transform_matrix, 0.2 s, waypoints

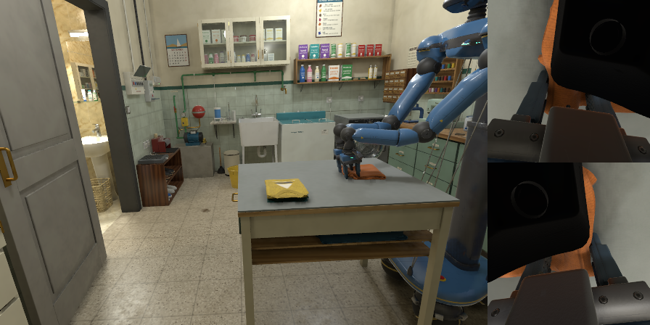R 554 -56 839, -16 6 -98, 99 0 -16, 52. L 554 50 839, -17 -7 -98, -99 1 17, 50. Base. Camera 1032 1379 1298, 7 -96 -27, -100 -6 -5
right matrix: 0.011 0.987 -0.163 0.554 0.998 -0.001 0.061 -0.056 0.060 -0.163 -0.985 0.839; gripper: 0.052
left matrix: 0.006 -0.986 -0.166 0.554 -0.998 0.006 -0.070 0.050 0.070 0.166 -0.984 0.839; gripper: 0.050
base: 0.000 0.000 0.000

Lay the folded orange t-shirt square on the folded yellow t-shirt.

right matrix: 0.012 0.987 -0.162 0.553 0.998 -0.001 0.064 -0.055 0.063 -0.163 -0.985 0.837
left matrix: 0.008 -0.987 -0.161 0.553 -0.997 0.005 -0.076 0.050 0.076 0.161 -0.984 0.837; gripper: 0.054
